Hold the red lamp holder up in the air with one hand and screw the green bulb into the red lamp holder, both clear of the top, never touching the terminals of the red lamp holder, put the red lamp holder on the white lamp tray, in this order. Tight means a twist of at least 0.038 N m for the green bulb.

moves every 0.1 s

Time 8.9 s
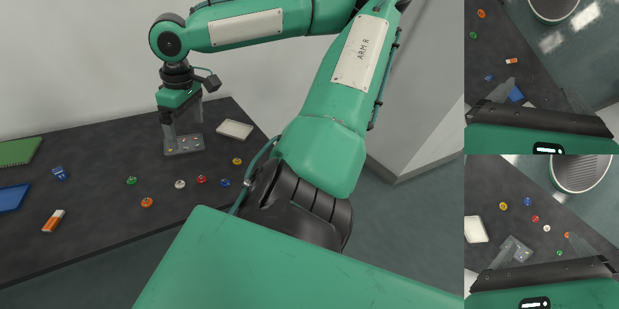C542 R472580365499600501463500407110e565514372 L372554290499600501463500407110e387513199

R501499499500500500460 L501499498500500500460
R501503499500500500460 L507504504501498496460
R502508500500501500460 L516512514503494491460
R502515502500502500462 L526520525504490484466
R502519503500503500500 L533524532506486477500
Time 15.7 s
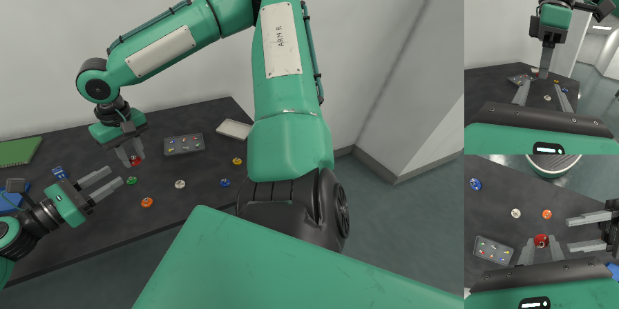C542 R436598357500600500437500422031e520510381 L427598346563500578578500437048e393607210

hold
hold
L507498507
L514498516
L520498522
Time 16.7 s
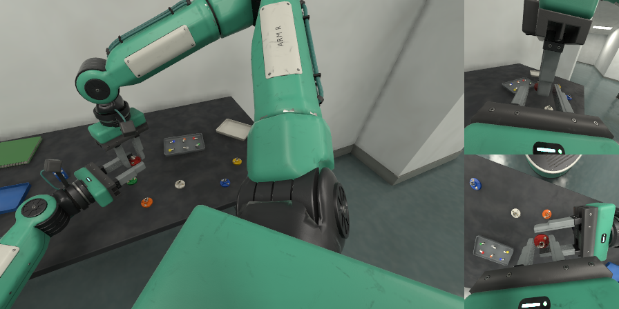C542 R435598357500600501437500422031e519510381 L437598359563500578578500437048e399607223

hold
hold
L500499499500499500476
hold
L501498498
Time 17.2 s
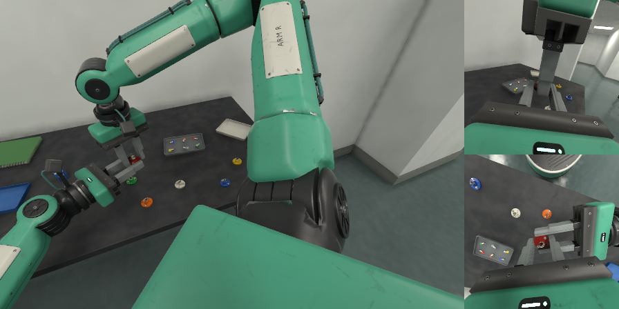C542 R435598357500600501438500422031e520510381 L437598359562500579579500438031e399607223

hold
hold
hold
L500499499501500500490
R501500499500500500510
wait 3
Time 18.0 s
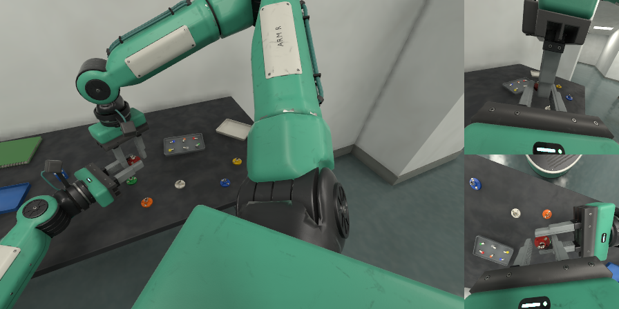C542 R436598357500600501438501422041e520510381 L437598359562500579579500438030e399607223

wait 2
R500496499
R501484499500499500500
R503472502500496500500
R511473516500488500500
R520482532500479500500
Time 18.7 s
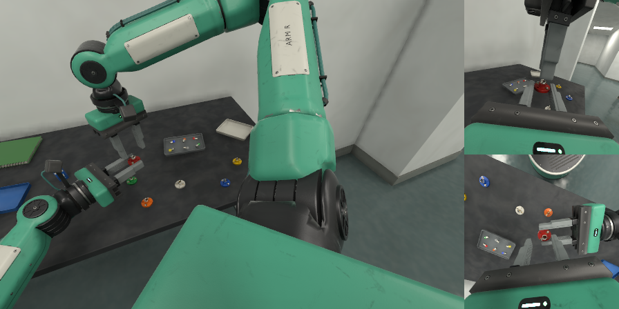C542 R437590360500600500444500417041e525510382 L437598359562499579579500438030e400607223

R525495541500472500500
R526506543500468500500
R524515540500466500500
R522521536500466500500
R521524534501466500500
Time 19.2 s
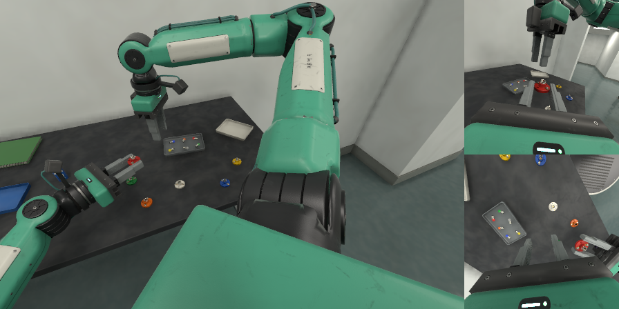C542 R448592380499600499491499400041e543531387 L437598359562500579579500438030e399607223

R520525533501466500500
R521526533501465500500
R521526534501466500500
R521527535501466500500
R522529536501467500500e512550496
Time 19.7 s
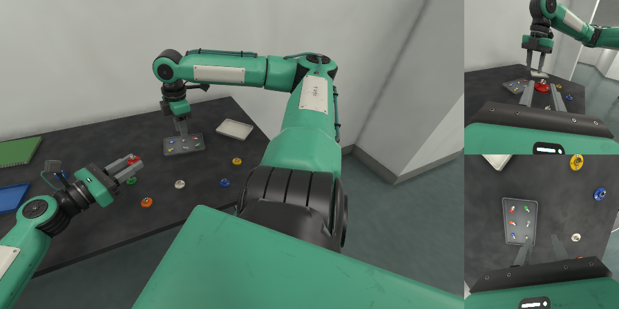C542 R460607400499600499556500417041e553558388 L437598359562500579579500438030e399607223

R522531535501469500500e510544494
R521533532501473499500
R514531520501482500500
R507527507501491500500
R502516500
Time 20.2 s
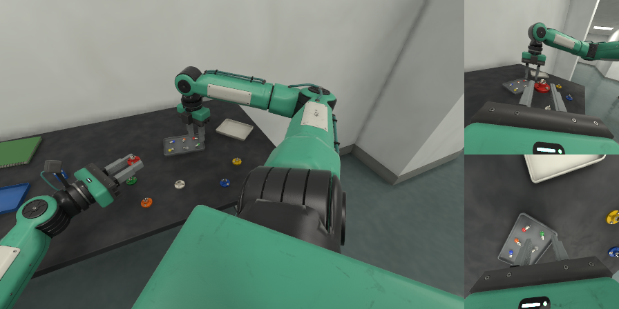C542 R467623413499600499584500445041e557575385 L437598359562500579579500438030e399607222

hold
hold
hold
R501499499500500500475
R501501498500502500500
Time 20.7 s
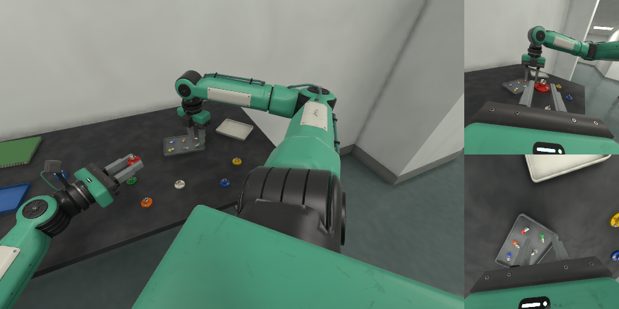C542 R468625414500600500584500446041e557574385 L437598359562500579579500438030e399607223

R501503498500503500500
R501504498500504500500
R501504498500503500500
R501504498
R502505499
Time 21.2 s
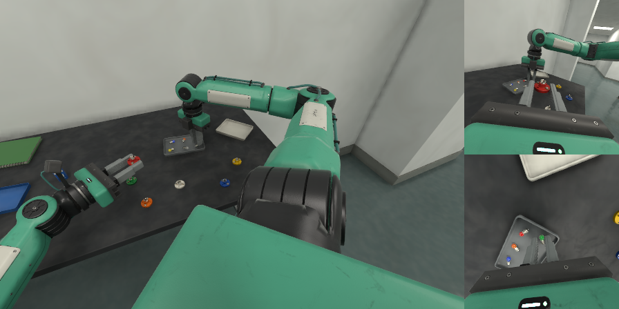C542 R467628413500600500582500442016e557575385 L437598359562500579579500438030e399607223

R502505499
R502504498
R501503498
R501501499500501500500
R501499499
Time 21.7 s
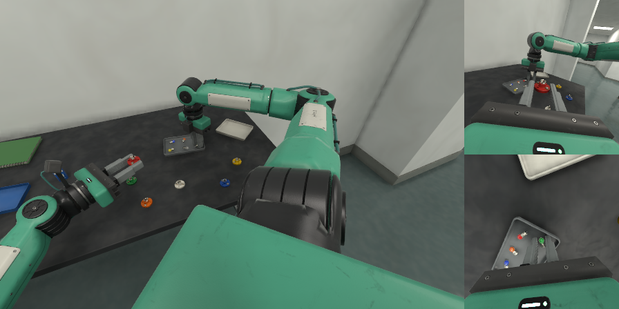C542 R468631414500600499581500442016e557575385 L437598359562500579579500438030e399607223

hold
hold
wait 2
R502498498
hold
hold
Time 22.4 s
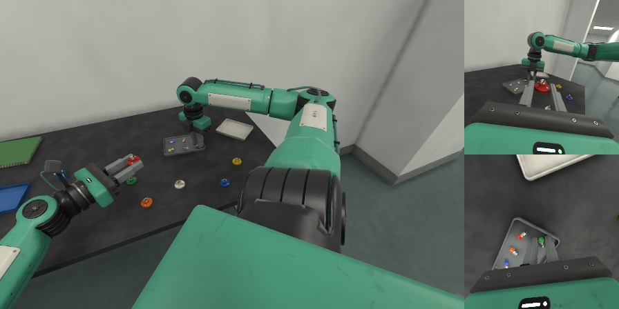C542 R468631413500600499581500441016e557576385 L437598359562500579579500438030e399607223

hold
R501499498501500500493
hold
hold
R501498499
R501498499500500500497
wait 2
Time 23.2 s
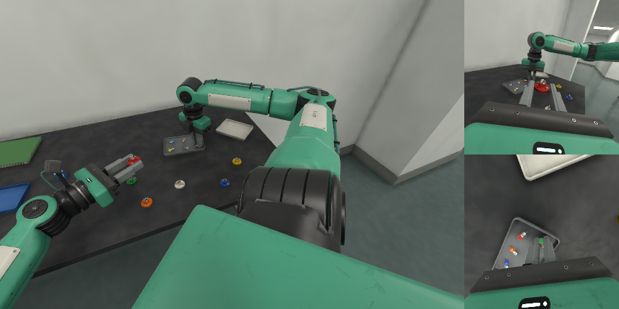C542 R468631413500600500581500441010e557576385 L437598359562500579579500438030e399607223

R501484498499504501500
R500470498498509501500
R498464493495519502500
R495466487492529503500
R491473481489533504500
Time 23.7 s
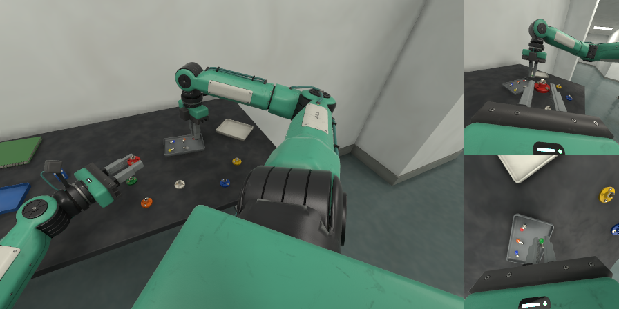C542 R467618411496600494563498422010e557576385 L437598359562500579579500438030e399607223

R489479479488532504500
R489482478486532502500e498499501
R489484478485532501500e498499501
R490485479484531500500e498503500
R491485480482530500500e499506499
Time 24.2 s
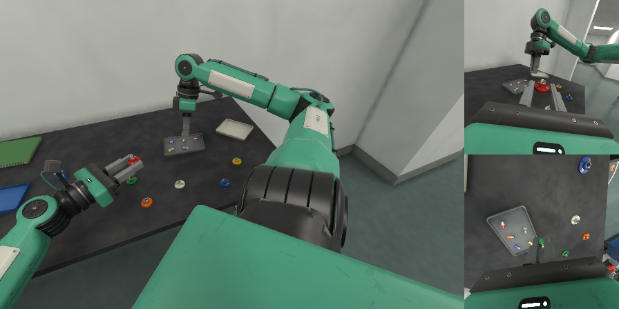C542 R460609400483595475509476403010e556579385 L437598359562500579579500438030e399607223

R491485481481530499500e498507499
R491486481480529497500e500509498
R491486481479528496500e498506499
R491486481478527496500
R491486482477526495500
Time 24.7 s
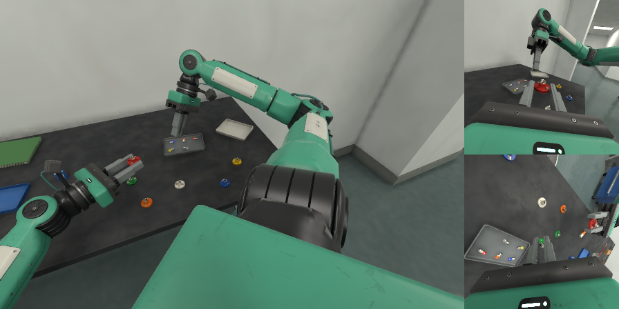C542 R455602391468583454460444427010e556584383 L437598359562500579579500438030e399607223

R491487482476524493500
R491487482475523492500
R491486481475522491500
R491486481474521490500
R491486481472519490500
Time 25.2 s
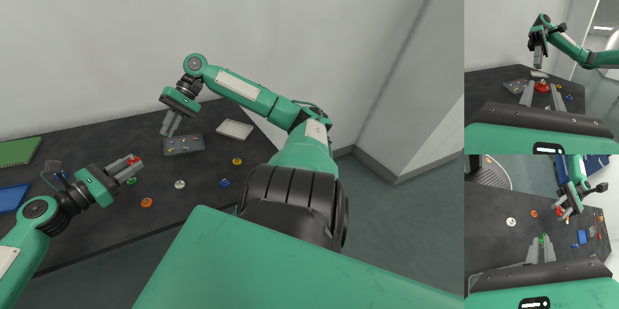C542 R450595382456564437430432481010e556588382 L437598359562500579579500438030e399607223

R491486481471517489500e501505498
R490486480471516488500e503503498
R490485480471514487500
R490484479470513487500
R489485477470511487500
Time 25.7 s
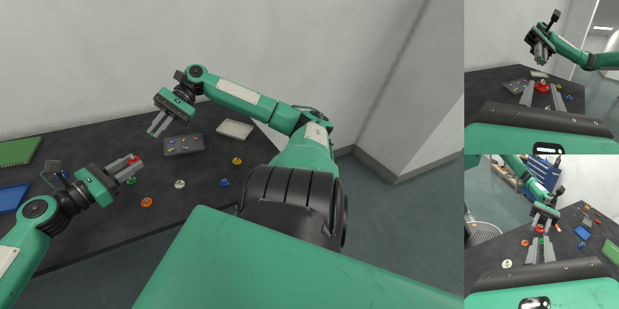C542 R444588372447536424418454535010e558591381 L437598359562500579579500438030e399607223

R488488475470509487500
R486493474470506487500e492522494
R485499474473504488500e486539488
R485502476481503491500e486534489
R489503480490501495500
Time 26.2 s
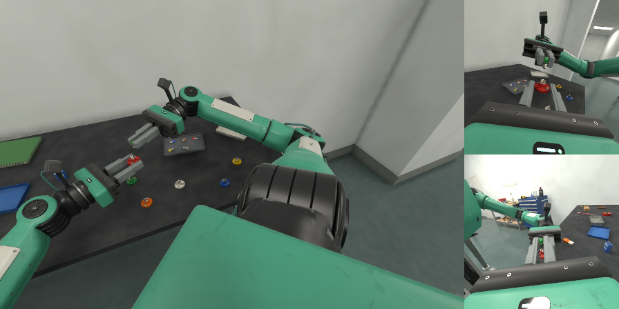C542 R437586360443511418418494557010e554603376 L437598359562500579579500438030e399607223

R495502488
R499500495
hold
hold
hold
R501501499
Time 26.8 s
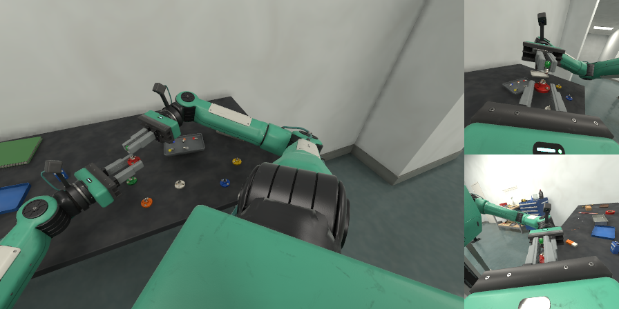C542 R435587356443508418418499557010e553604376 L437598359562500579579500438030e399607223

R501503500
R501504500
R501504499
R500504499
R500504499
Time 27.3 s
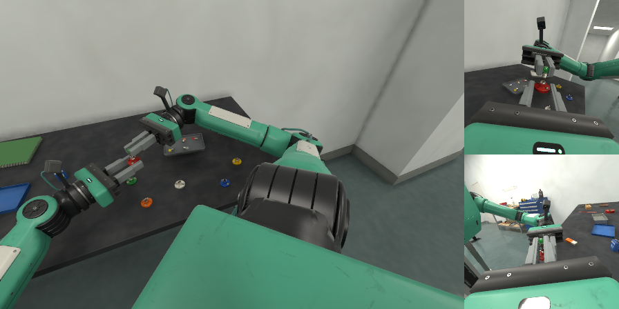C542 R435589357443508418418499557010e553606376 L437598359562500579579500438030e399607223

R501503499
R501503498
R501502498
R501502499
R501502499
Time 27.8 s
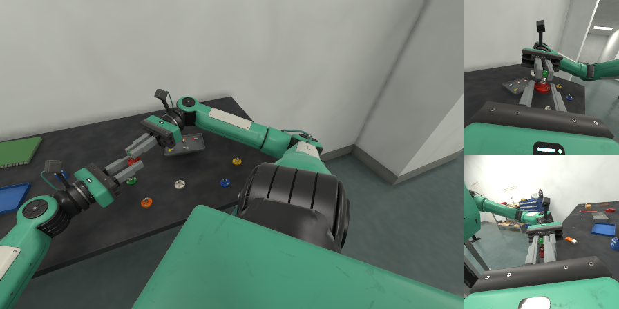C542 R435591357443508418418499557010e553606375 L437598359562500579579500438030e399607223

R501503499
hold
R501498499 L501498499
hold
hold
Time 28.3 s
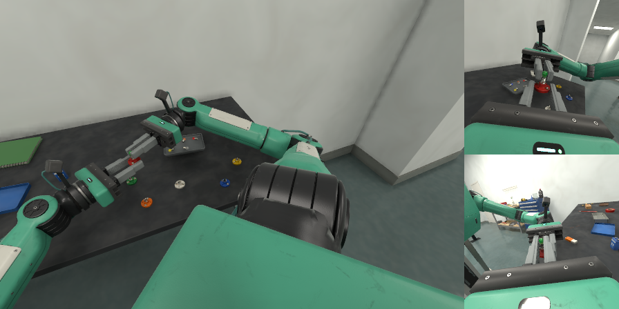C542 R435592357443508418418499557010e553607375 L437598359562500579579500438030e399607223

L500499498500500500500
R500499498
hold
R501499498500500500516
hold
R501499499
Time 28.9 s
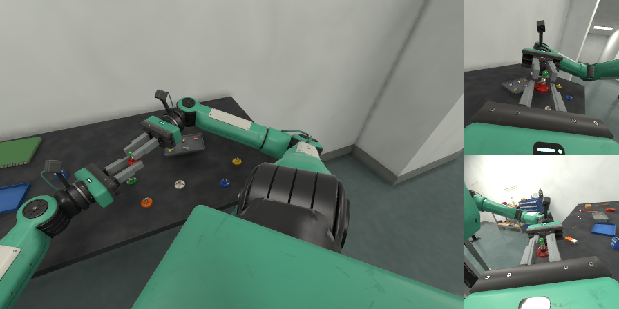C542 R435592357443508418418499557026e553607375 L437598359562500579579500438030e399607223

hold
hold
hold
R501498498501499500500
R501498498504492498500
R501498498508485495500
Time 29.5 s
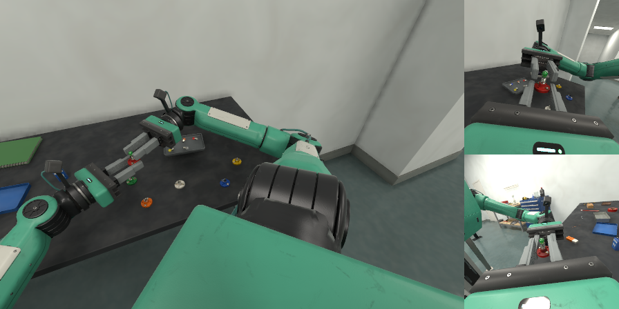C542 R435592357447510416415499553026e551605377 L437598359562500579579500438030e399607223

R500497499511480494500
R501496499513477495500e452495515
R502496499515475496500e444504509
R501497498517474496500e443497509
R501496499518473498500e447485511
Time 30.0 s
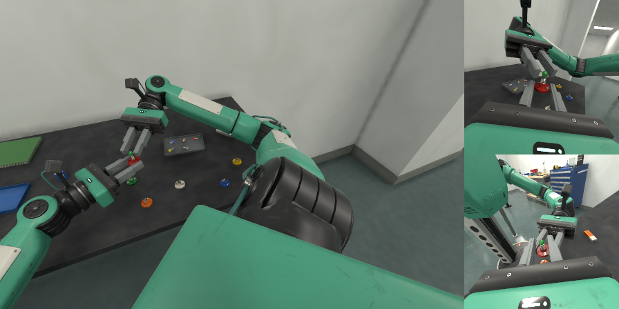C542 R435591357487535407401500514026e528600384 L437598359562500579579500438030e399607223

R501496499517473499500e452477511 L501499498
R501496499515476501500e462475509
R501496498512479502500e475466510
R501497498511481502500e484454512
R501497499511482503500e488449511
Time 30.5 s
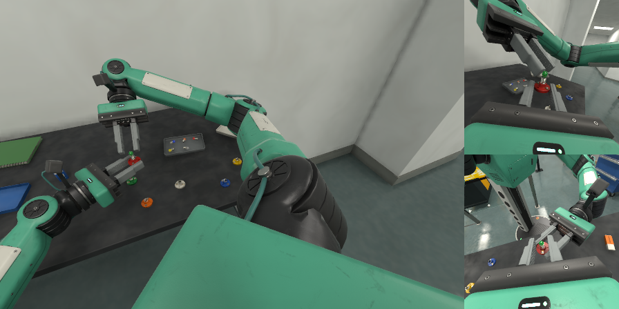C542 R436589357522556420403500474026e511583390 L437598359562500579579500438030e400607223

R501498499511482504500e487450508
R501498499510482505500e487452505
R501498499511479507500e485455502
R501498500513475509500e484458499 Le501499502
R500498499513473510500e484464497
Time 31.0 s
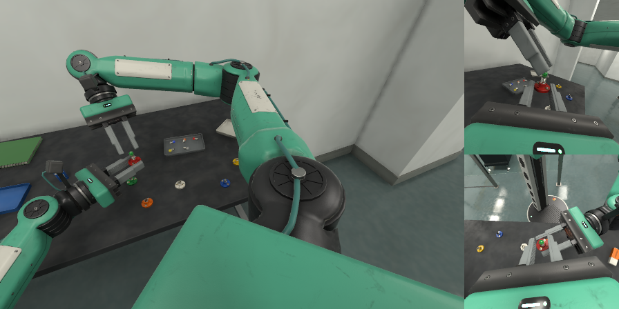C542 R436589357542575448422500437026e505558392 L437598359562500578578500438030e400607223

R500499499512473511500e488474497
R501499499510473513500e493477497
R501499499509473514500e501475498
R501499500508473515500e506475498
R500498499506473515500e508483499
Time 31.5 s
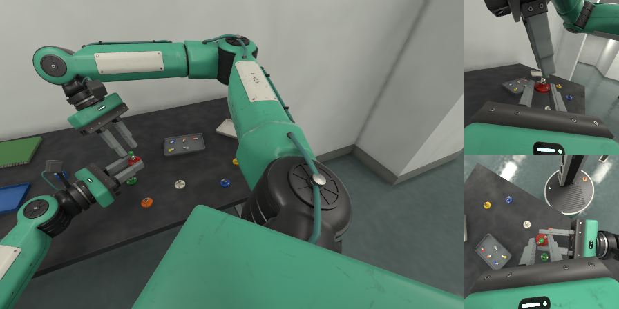C542 R436589357538591485462501407026e504544391 L437598359562500579579500438030e399607223

R501499499504473515500
R501500499502473516500
R500499499500473517500e522503503
R500499499499473516500
R500498498499477513500
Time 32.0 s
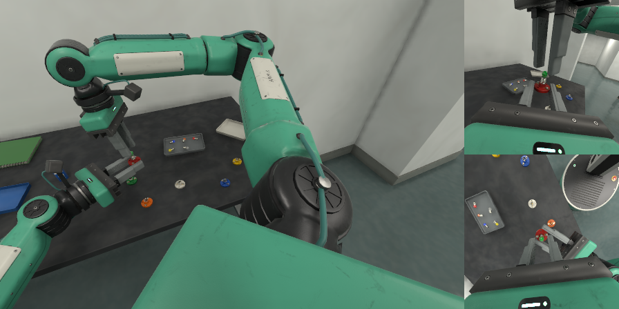C542 R436589358512599502512500401026e514543392 L437598359562500579579500438030e399607223

R500499498498483510500
R500499498499490506500
R501499499
R501499499500499501500
hold
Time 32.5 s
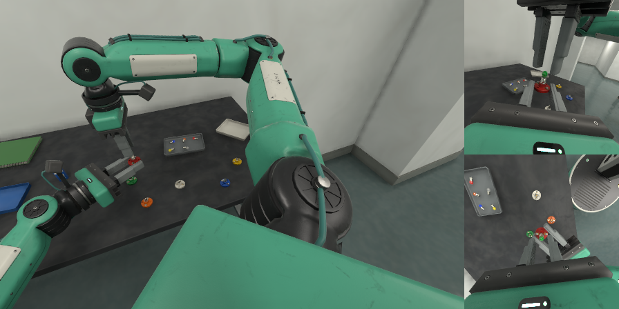C542 R436589357502600502529501404026e519545393 L437598359562500579579500438030e399607223

hold
R501505498500501500494
R501510498
R501507499
R501502499
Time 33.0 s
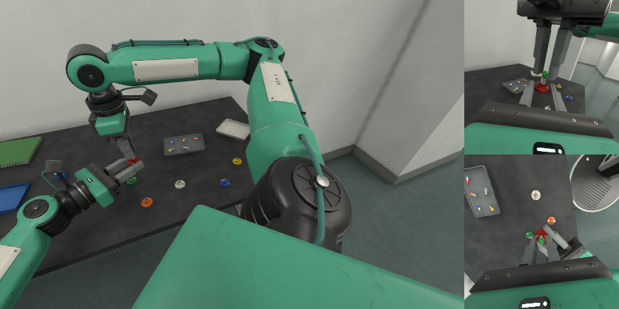C542 R436592357502600501528501404020e519547393 L437598359562500579579500438030e399607223

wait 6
R500499499
hold
hold
hold
R500499498500500500489
hold
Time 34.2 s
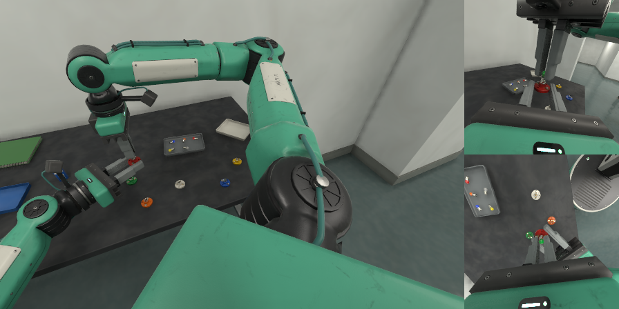C542 R435592357502600501528501404010e519547393 L437598359562500579579500438030e399607223

hold
R501498499
R501498499500511500497
R501499499500532501500
R500499499501547501500e500498500
R500499498501552501500
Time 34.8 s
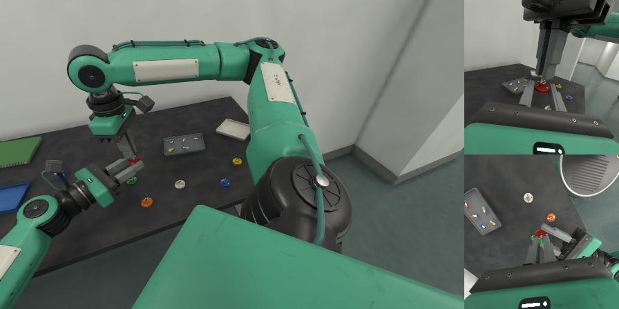C542 R436592358501600501498501400009e519546393 L437598359562500579579500438030e399607223

R500499498501552501500
R501499498501552501500e501498500
R501499499501552501500
R501498499501552501500
R500499498501552501500e500497500
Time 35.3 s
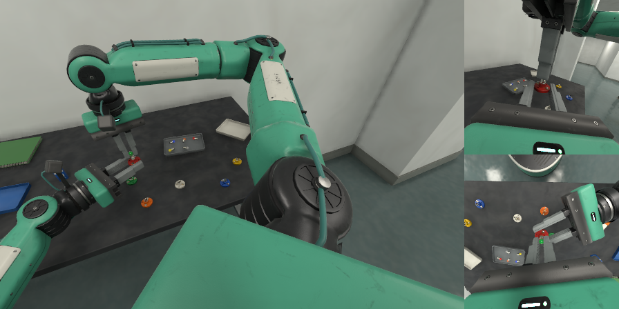C542 R436592358501600501412502452009e519546393 L437598359562500579579500438030e399607223

R500499498501553502500
R500499498501553502500
R500499499501553501500
R500499499501552501500e500497500
R500499499502552502500
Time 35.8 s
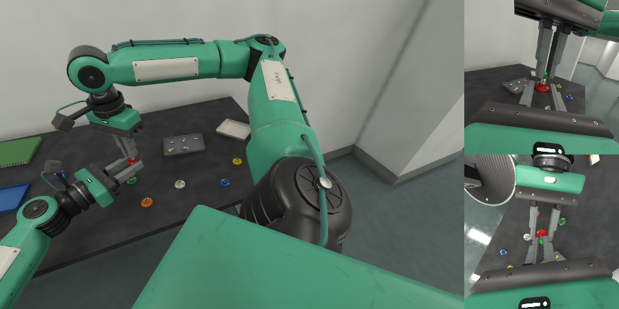C542 R436592358501600501411501545009e520544393 L437598359562500579579500438030e399607223

R500498498502541501500
R500498498501521501500
hold
R500499499
hold
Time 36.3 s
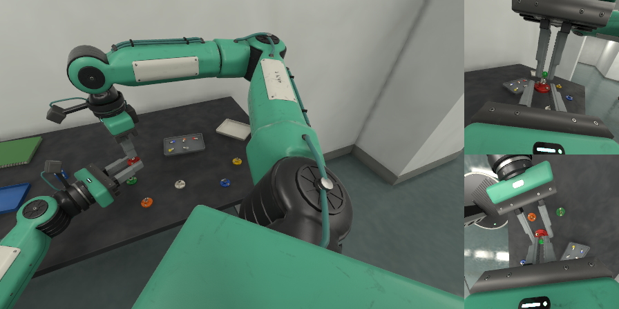C542 R436592358501600502434499575009e520544393 L437598359562500579579500438030e399607223

R500499499500499500509
hold
hold
hold
R501499498500487500500
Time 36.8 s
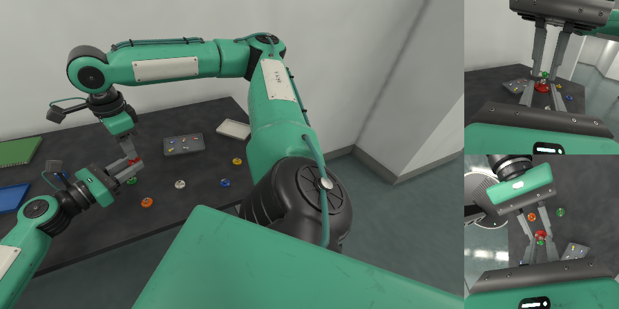C542 R435592358501600502432499573018e520544393 L437598359562500579579500438030e399607223

R501499498500466500500
R501499499499450499500e500500500
R501499499499445499500
R500498498499444499500
R501499498499444499500
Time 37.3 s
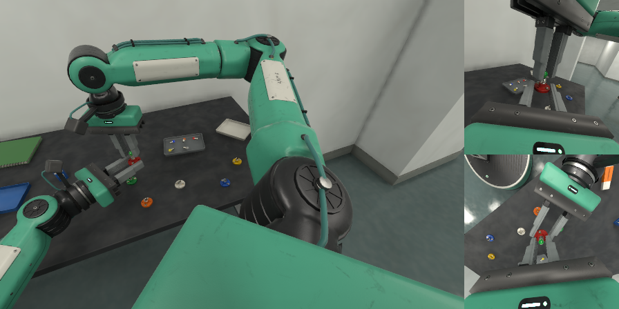C542 R436592358501600502400501500018e520545393 L437598359562500579579500438030e399607223

R500499499499444499500e498501500
R501499499499444499500
R501498498499444499500
R501499498499444498500e497500500
R500499499499444499500
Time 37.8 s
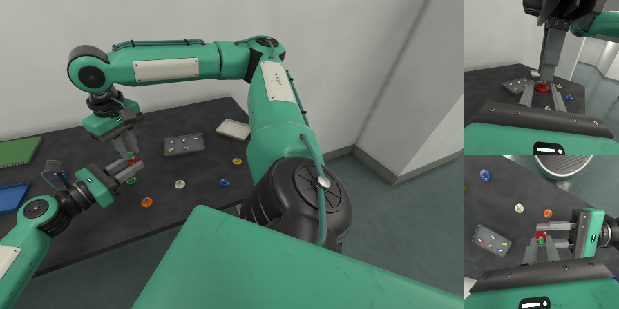C542 R435592357501600501457501410018e520546393 L437598359562500579579500438030e399607223

R500499499499444499500
R501499499499444499500
R501499499500444499500e498499500
R501499499500444499500
R501498498499444499500
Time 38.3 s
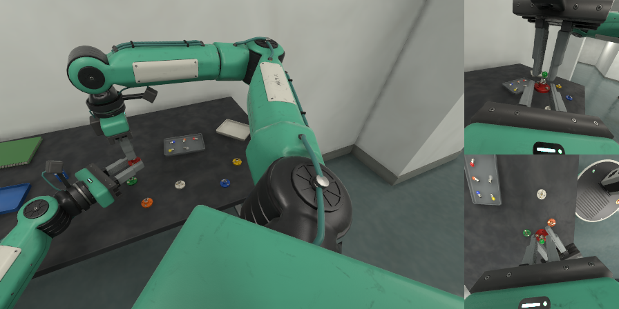C542 R436593358502600501546501411018e519547393 L437598359562500579579500438030e399607223

R501499498499444499500
R500499499499444499500e499499500
R500499499499444499500
R500498499499444499500
R501499499499444499500
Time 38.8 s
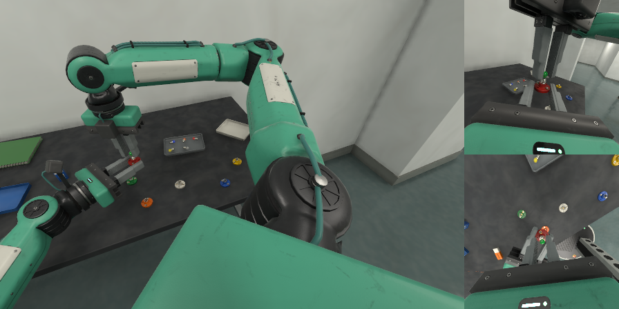C542 R435592358502600501600498494018e519547393 L437598359562500579579500438030e399607223

R501499499499444499500
R501499499499444499500e499501500
R501499498499444499500
R500499498499444499500
R500499498499444499500e499499500
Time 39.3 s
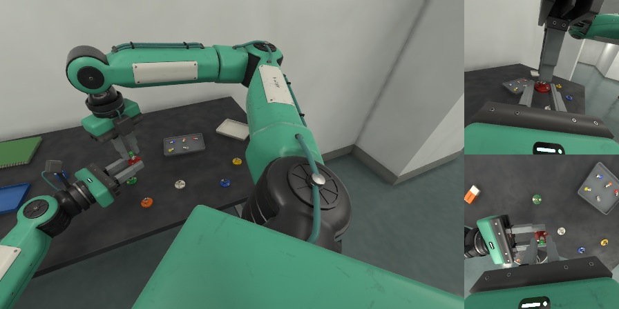C542 R435592358502600502548497588018e518549393 L437598359562500579579500438030e399607223

R500499499499444499500
R501498499499444499500
R501499499499456500500
R501499499500478500500
R501499498500494500500
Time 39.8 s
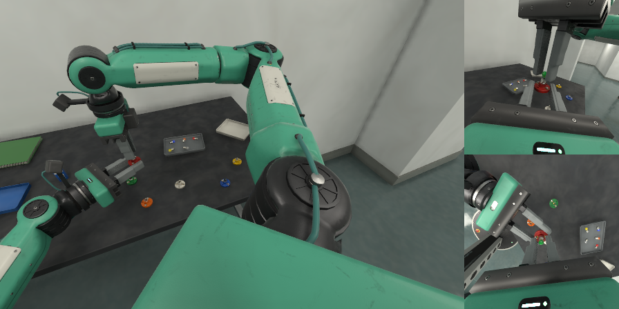C542 R436592358501600502479498598018e519549393 L437598359562500579579500438030e399607223

hold
hold
R500499499500500500490
hold
hold
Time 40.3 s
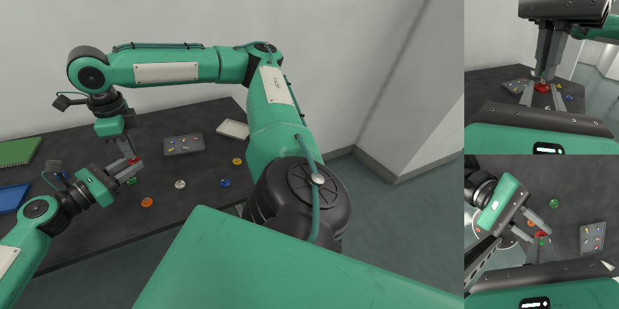C542 R435592358501600502478498598010e519549393 L437598359562500579579500438030e399607223

hold
R501498499501513500500
R501498499501534501497e498497499
R501499499501550501500
R501499498501555501500
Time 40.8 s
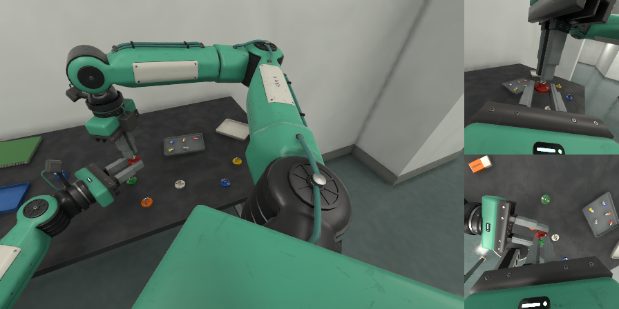C542 R436592358502600502530498595009e519548393 L437598359562500579579500438030e399607223

R501499498501556501500e499499500
R500499498502556502500
R501499498502557501500
R501499498501556501500e500497500
R500499499501556501500
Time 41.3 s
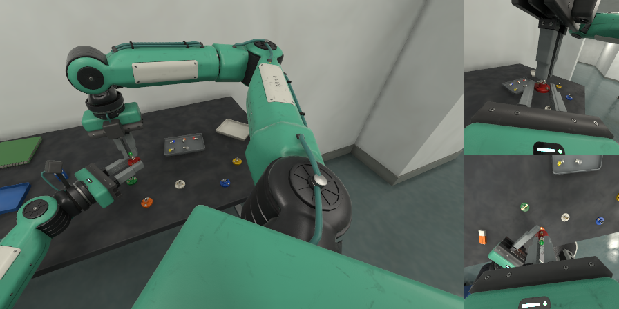C542 R436593358502600502597498523009e519548393 L437598359562500579579500438030e399607223

R500498498501556502500
R500499498501556502500
R500499498501556501500e500497500
R500499498501556501500
R500498498502556501500
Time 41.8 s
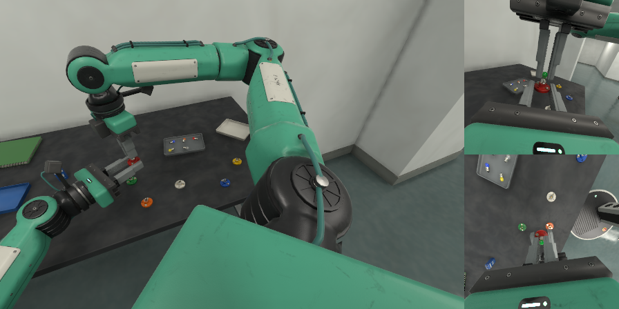C542 R436593358502600501570499428009e519547393 L437598359562499579579500438030e399607223

R500498499502556502500
R500499499501556502500e502498500
R500499499501556502500
R500498499501556501500
R500499499502556501500
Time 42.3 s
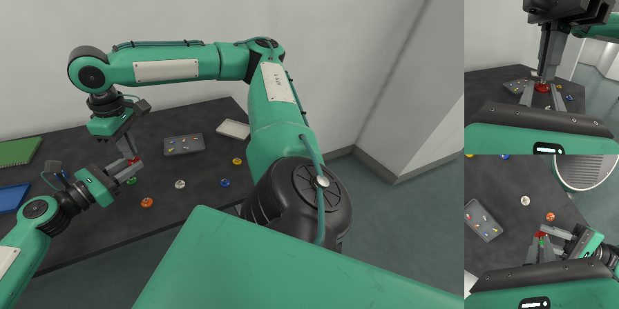C542 R436593357502600500474501403009e519547393 L437598359562500579579500438030e399607223

R500499499502556501500e500497500
R500499499502556502500
R500498499502556502500
R500499499501556501500e500498500
R500499500501556501500
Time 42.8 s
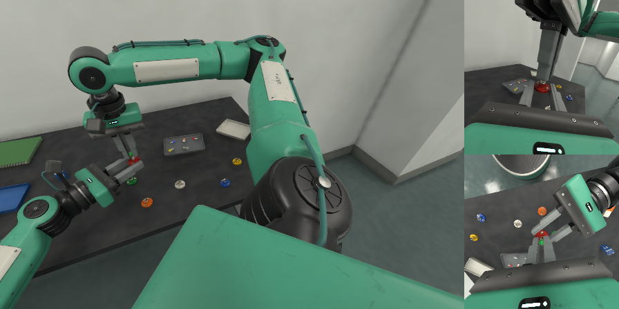C542 R436593357501600501404501472009e520546393 L437598359562500579579500438030e399607223

R500499500502556501500
R500499499502556501500
R500499499502556501500e499498500
R500499499502556501500
R501498499502543501500
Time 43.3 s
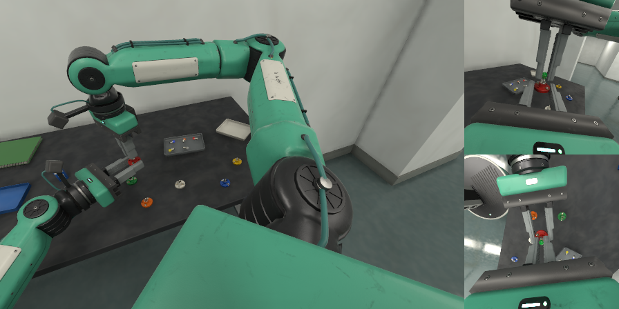C542 R435593357501600501420500560009e519545393 L437598359562500579579500438030e399607223

R501498499501522501500
hold
hold
hold
R500499499500500500509
